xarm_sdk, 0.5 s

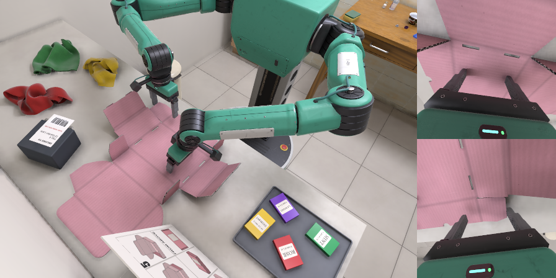R 556 -135 37, 1 6 -100, -1 -100 -6, 93. L 673 49 17, 0 -24 -97, 100 2 0, 92. Base. Camera 1008 376 737, -51 -34 -79, -63 78 6
right.set_servo_cartesian([556.2, -135.0, 36.6, -176.5, -0.5, -0.6])
right.set_gripper_position(720)
left.set_servo_cartesian([672.6, 49.1, 16.6, 180.0, 13.7, 91.0])
left.set_gripper_position(711)
base.move(0.0, 0.0, 0.0)

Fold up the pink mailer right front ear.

right.set_servo_cartesian([557.4, -141.1, 30.6, -175.7, -0.5, -0.3])
right.set_gripper_position(711)
left.set_servo_cartesian([672.1, 48.2, 4.8, 180.1, 13.9, 90.9])
base.move(0.1, 0.3, 0.1)
